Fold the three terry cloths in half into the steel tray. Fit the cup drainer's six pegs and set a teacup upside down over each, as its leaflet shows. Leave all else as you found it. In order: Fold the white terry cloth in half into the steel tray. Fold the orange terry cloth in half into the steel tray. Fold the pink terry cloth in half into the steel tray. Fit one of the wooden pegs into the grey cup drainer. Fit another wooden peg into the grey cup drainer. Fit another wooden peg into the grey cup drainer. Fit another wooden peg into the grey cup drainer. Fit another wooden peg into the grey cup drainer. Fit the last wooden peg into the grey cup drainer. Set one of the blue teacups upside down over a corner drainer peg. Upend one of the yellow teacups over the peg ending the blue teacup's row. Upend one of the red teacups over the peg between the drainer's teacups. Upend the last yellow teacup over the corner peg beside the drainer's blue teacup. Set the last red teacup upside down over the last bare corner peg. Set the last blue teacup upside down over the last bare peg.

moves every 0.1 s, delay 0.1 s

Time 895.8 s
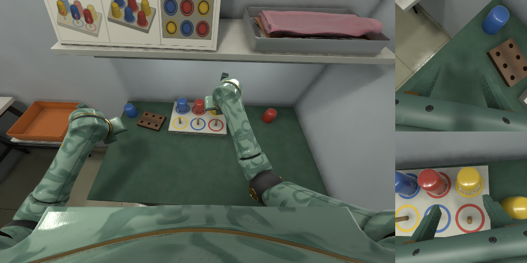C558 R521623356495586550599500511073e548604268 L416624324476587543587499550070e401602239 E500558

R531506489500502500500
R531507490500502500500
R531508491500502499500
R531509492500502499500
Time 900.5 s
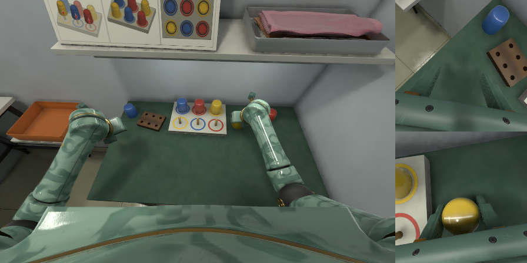C558 R551645357498587550600500504053e569608260 L416624324475587543587500550070e401602239 E500558

R500486499
R499483499
R499480500
R499479500
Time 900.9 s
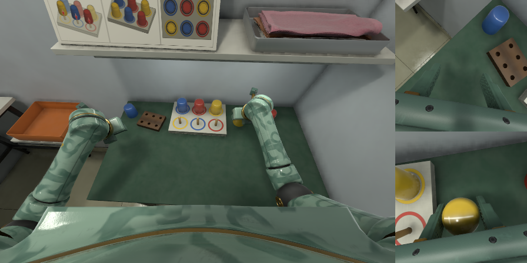C558 R551638357498586550600500504053e568608260 L416624324475587543587500550070e401602239 E500558

R496478499
R492477498500499499500
R487478497500497499500
R482481497500497500500
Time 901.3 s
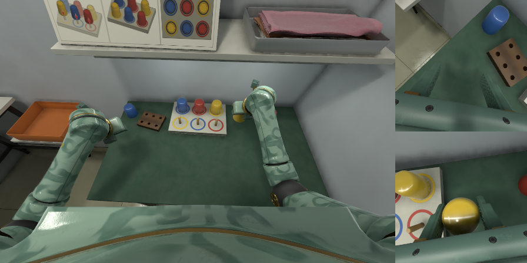C558 R548629356498586550600499505053e565607262 L416624324475587543587500550070e401602239 E500558

R476486497500496500500
R471491496500495500500
R468495495500495500500
R466498495500495500500
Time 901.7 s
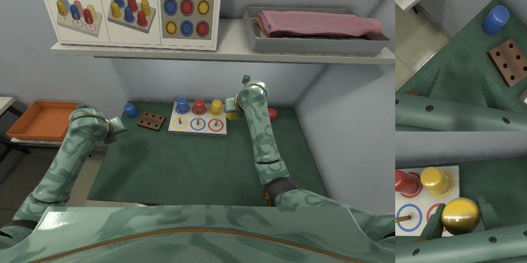C558 R537624355495586550599499512053e558607264 L416624324475587543587500550070e401602239 E500558

R465500495500495500500e488499502
R464500495500495500500e488498502
R464499496500495501500
R465499497500495501500
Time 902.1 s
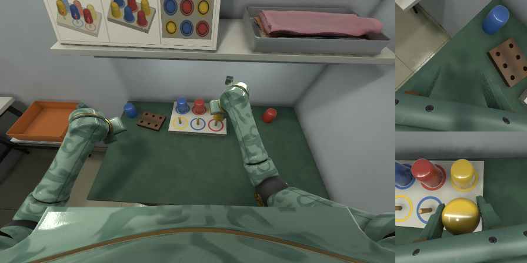C558 R522624353491587549598499519053e552606264 L416624324475587543587500550070e401602239 E500558

R465500498500496500500
R464500499500496500500
R465500501500495500500
R465499503500495501500e489491511
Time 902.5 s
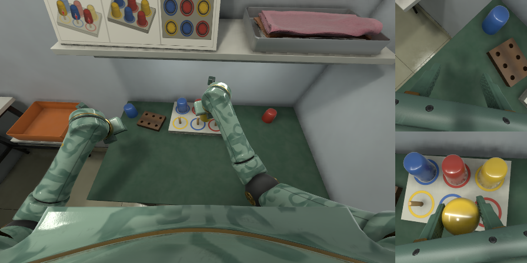C558 R506624352488587549597499525053e545604266 L416624324475587543587500550070e401602239 E500558

R465500503500495501500e495490516
R464500503500496500500e495489517
R465500504500496500500e492487516
R465500504500495501500e493485518
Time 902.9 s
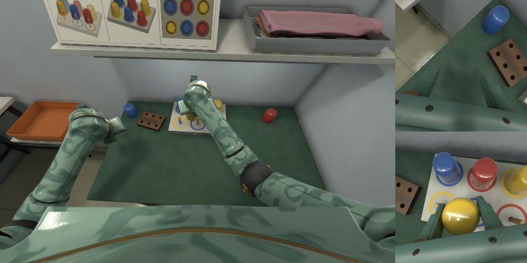C558 R490624354485587548595499532053e541599272 L416624324475587543587500550070e401602239 E500558

R470500502500496501500e494487515
R476499502500497500500e495488513
R482499502500497501500e497490511
R487499501e498492508
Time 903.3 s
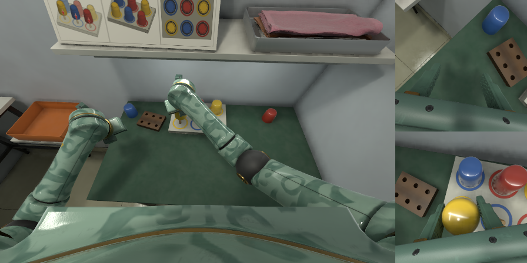C558 R478624355482587547593499537053e538593279 L416624324475587543587500550070e401602239 E500558

R493499500e499496504
hold
hold
hold
R501500499
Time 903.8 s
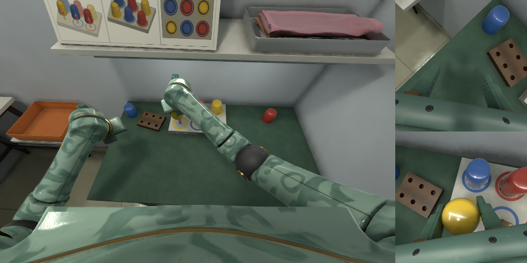C558 R475624355481587546593500538053e537591281 L416624324475587543587500550070e401602239 E500558

R501502499
R501504500
R502505500
R502504499
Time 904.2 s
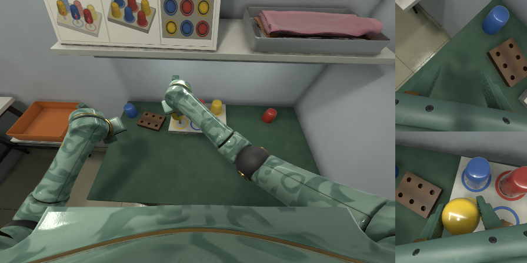C558 R476626355481587546593500538053e538591281 L416624324475587543587500550070e401602239 E500558

R502504499
R501505499
R501505499
R501505499
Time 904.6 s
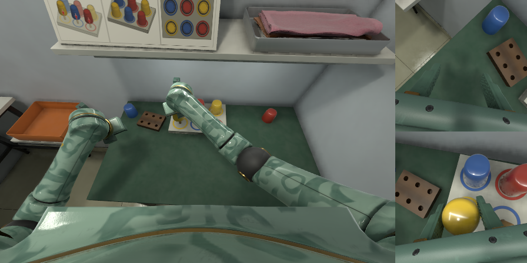C558 R476628355481587546593500538053e539592280 L416624324475587543587500550070e401602239 E500558

R501505499
R501504499
R500504499
R500505500
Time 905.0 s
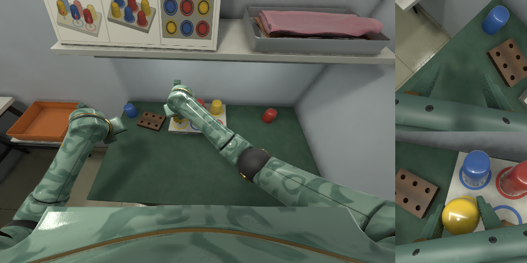C558 R477630355481587546593500538053e539593280 L416624324475587543587500550070e401602239 E500558

R500505500
R500504500500499500500
R500504499
R500505499
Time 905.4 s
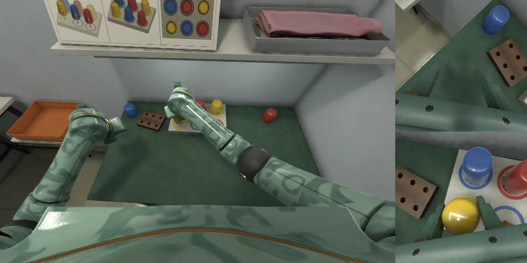C558 R477633355481587546592500538053e539593280 L416624324475587543587500550070e401602239 E500558

R501505499
R501504500
R500504500
R500505500
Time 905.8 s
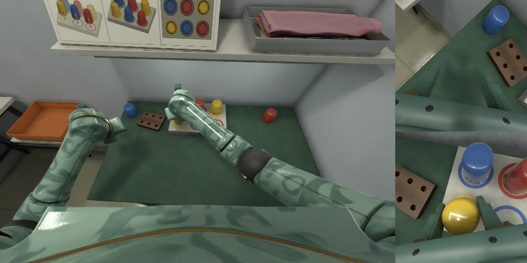C558 R477635355481587546592500538053e540593280 L416624324475587543587500550070e401602239 E500558

R500505499
R501505499
R500504500
R500504500
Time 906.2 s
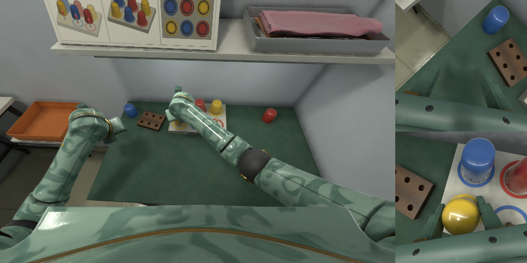C558 R477637355481587546592500538053e540593279 L416624324475587543587500550070e401602239 E500558

R500503500
R501502499
R500501499
hold
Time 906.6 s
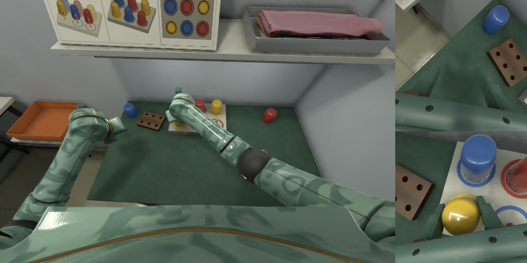C558 R477639355481587546592500538053e540593279 L416624324475587543587500550070e401602239 E500558

R500500500
R500501500
hold
R500500499
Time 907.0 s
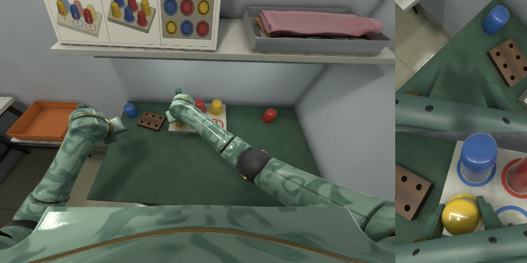C558 R477640355481587546592500538053e540593279 L416624324475587543587500550070e401602239 E500558

R500500499
R501501500
hold
R500499500
hold
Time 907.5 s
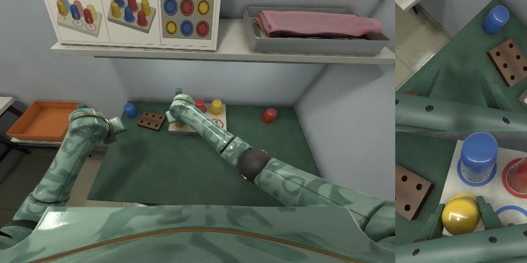C558 R477640355481587546592500539053e540593279 L416624324475587543587500550070e401602239 E500558

hold
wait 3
R500500500500500500517
hold
hold
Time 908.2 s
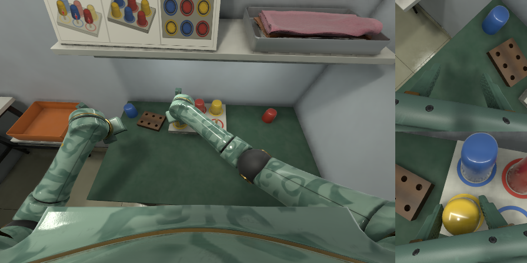C558 R477640355481587546592500538070e539593279 L416624324475587543587500550070e401602239 E500558

R501499499
hold
hold
R500500500
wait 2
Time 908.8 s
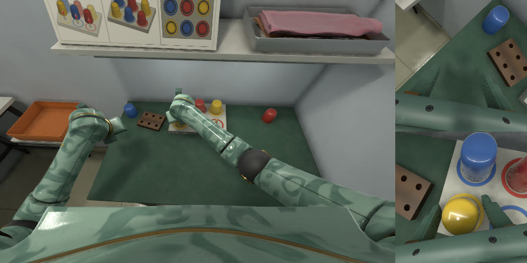C558 R477640355481587546592500538070e540593279 L416624324475587543587500550070e401602239 E500558

R500497498
R501494497
R502491495
R503489494
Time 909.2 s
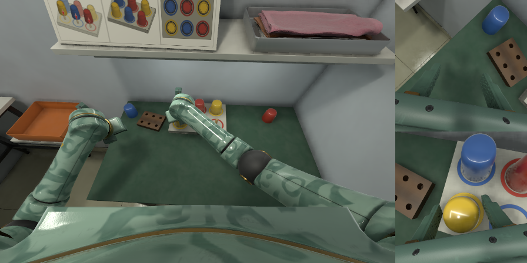C558 R477638354481587546592500538070e540594279 L416624324475587543587500550070e401602239 E500558

R503487492
R504484491
R504483491
R504483491
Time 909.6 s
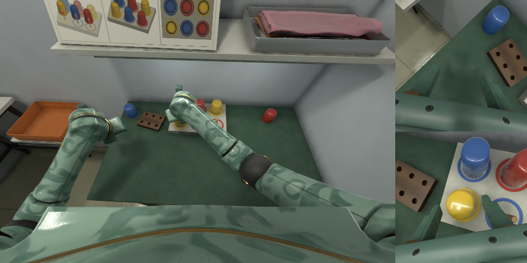C558 R479632351481587546592500538070e541596277 L416624324475587543587500550070e401602239 E500558

R505483491
R507484491
R512487492500501500500
R517490494500502500500
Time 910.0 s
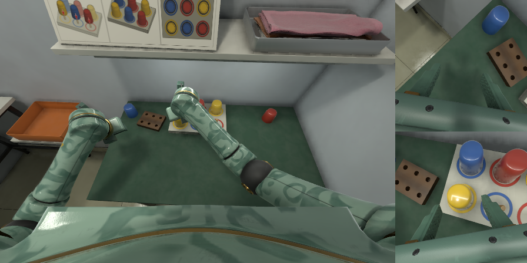C558 R481625347481586546592500538070e542598274 L416624324475587543587500550070e401602239 E500558

R523494495500504499500
R529496497500506499503
R534498498500507500500e517508492
R537500499500507500500e520508492
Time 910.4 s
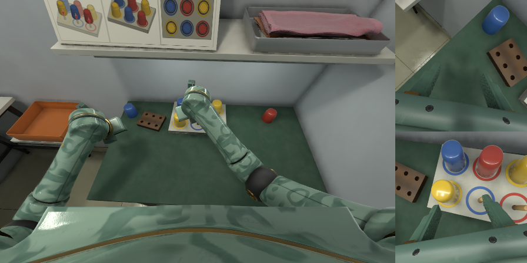C558 R492622345484586548595500532073e545602270 L416624324476587543587499550070e401602239 E500558

R538501499500506500500e519508491
R539501498500506500500e518508490
R539501498500507500500e518507491
R539501499500507499500
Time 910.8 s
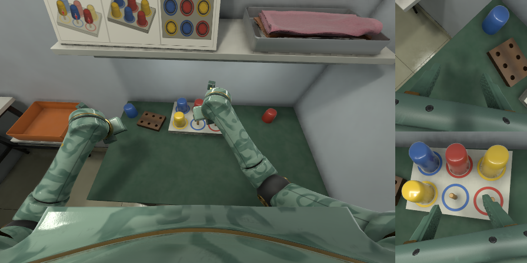C558 R509622345488586549597500523073e554605266 L416624324475587543587500550070e401602239 E500558

R538501499500506499500
R538501499500506500500
R538502500500507500500
R539502502500507500500
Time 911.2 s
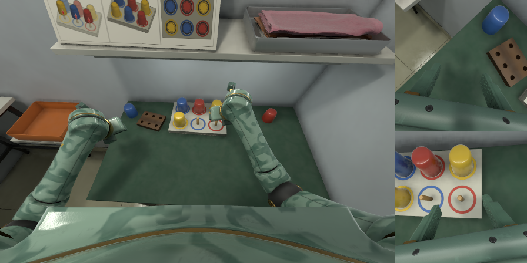C558 R526623344493586550599500513073e562608261 L416623324476587543587500550070e401602239 E500558

R538502504500506500500
R537503505500505500500e521498498
R537504506500505499500e522497499
R538504507500505499503
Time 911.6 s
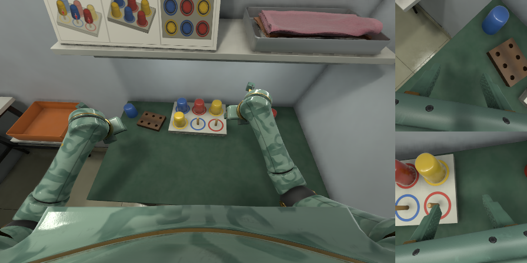C558 R543625346498586550600500505073e570608259 L416624324476587543587499550070e401602239 E500558

R538504508500505500500
R537504508500506500500
R537504508500506500500
R538504508500505500500
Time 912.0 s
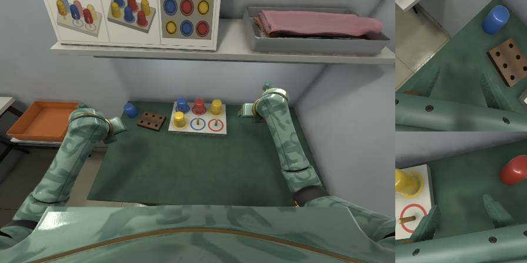C558 R559627350502587550600500496076e578607259 L416624324475587543587500550070e401602239 E500558

R538504508500505500500
R537504507500505500500
R537504507500505500500
R536504507501505499500
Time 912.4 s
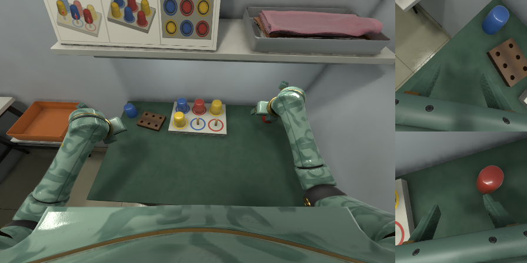C558 R575629354505587550599500489076e586604259 L416624324475587543587500550070e401602239 E500558

R531503506501504499500
R527502505500504500500
R520502504500503500500
R514501503500502500500
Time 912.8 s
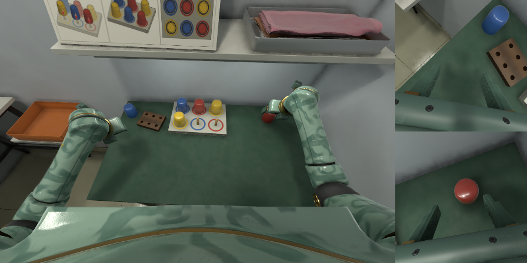C558 R588630357509587549598500483076e591602260 L416624324475587543587500550070e401602239 E500558

R507500501
hold
hold
R500503501
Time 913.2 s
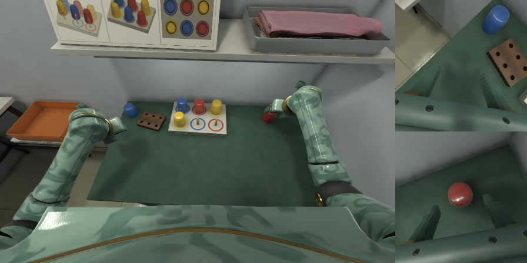C558 R591631357509587549598500482076e592601260 L416624324475587543587500550070e401602239 E500558

R500506503
R501509506
R501511508
R501512508
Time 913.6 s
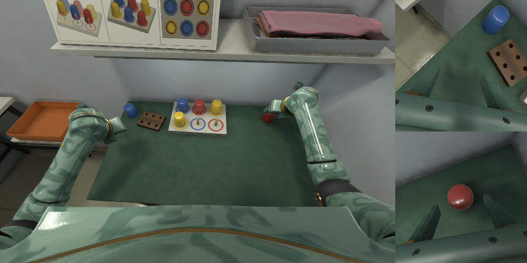C558 R591634359509587549598500482076e592601261 L416624324475587543587500550070e401602239 E500558

R501512508
R501511507
R501511506
R501511506
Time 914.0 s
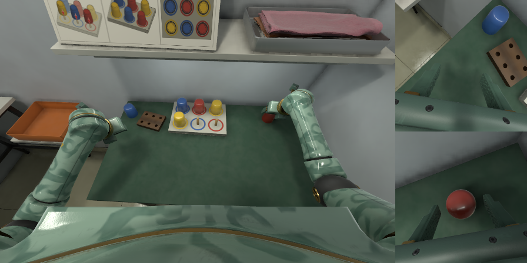C558 R592639363509587549598500482076e591600264 L416624324475587543587500550070e401602239 E500558

R501510506
R501510506
R501510505
R501508504
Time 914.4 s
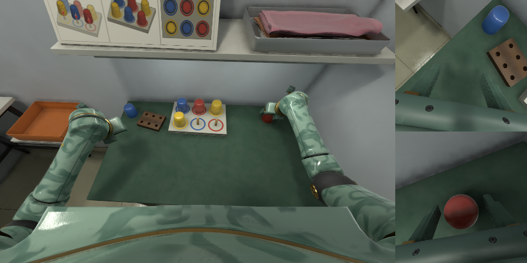C558 R592644366509587549598500482076e590600266 L416624324475587543587500550070e401602239 E500558

R501505503
hold
hold
hold
R500500500500501500495
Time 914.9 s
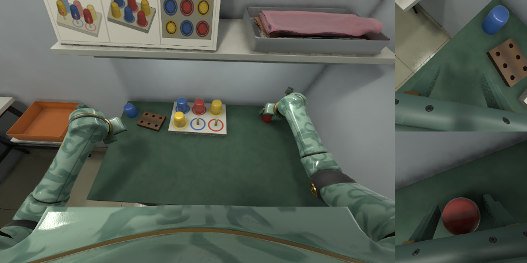C558 R592646367509587549598500482076e590599267 L416624324475587543587500550070e401602239 E500558

hold
hold
R500499500500500500495
hold
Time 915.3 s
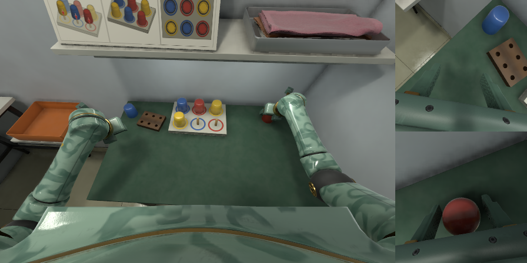C558 R592646367510587549598500481065e589599267 L416624324475587543587500550070e401602239 E500558

R500500499500500500495
R500500499
R500499500500500500495
R500499500
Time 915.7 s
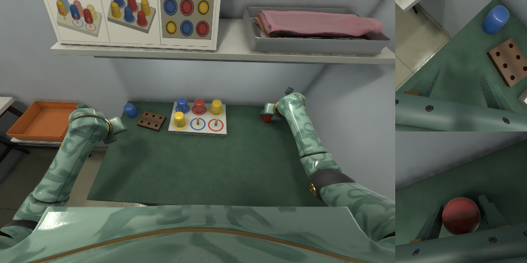C558 R592646367510587549598500481055e589599267 L416624324475587543587500550070e401602239 E500558

R500500500500500500495
hold
R500500500500500500495
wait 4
R500498500
R500495500
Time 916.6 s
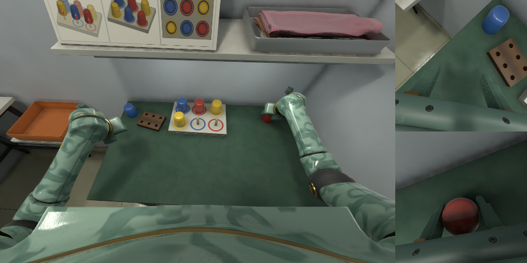C558 R592646367510587549598500481052e589599267 L416624324475587543587500550070e401602239 E500558

R500491500
R500488499
R500486499
R500485499
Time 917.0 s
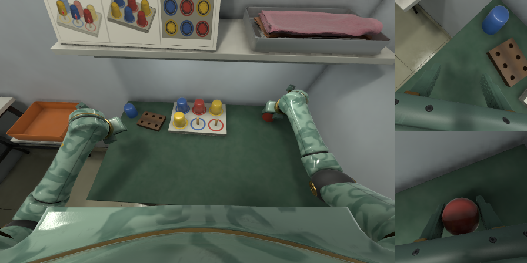C558 R592642367510587549598500481052e590599267 L416624324475587543587500550070e401602239 E500558

R497483499
R493483497
R487484495500498500500
R482485494500497500500
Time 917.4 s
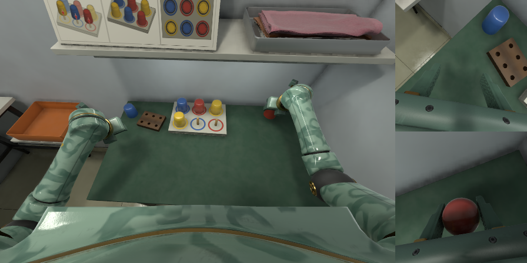C558 R590635366509587549598500481052e590599267 L416624324475587543587500550070e401602239 E500558

R478485492500497500500
R473485490500496500500e495504496
R471487489500496500500
R470489490500496500500
